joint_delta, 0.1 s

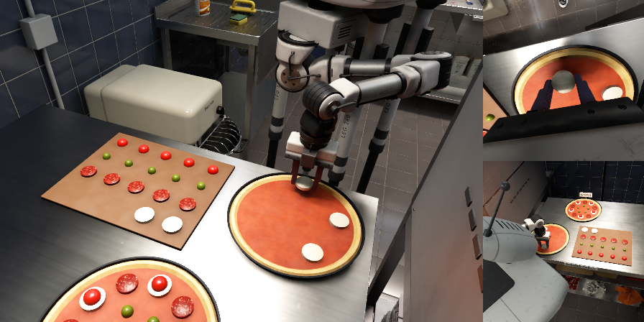R joints -116 104 80 129 73 89 137, 476 274 48, 1 0 -100, -49 87 0, 42. Torso joints 594. Base. Camera 1020 640 614, -52 -58 -63, -76 64 4

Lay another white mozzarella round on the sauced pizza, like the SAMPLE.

R491496506502508500509497 B500500500
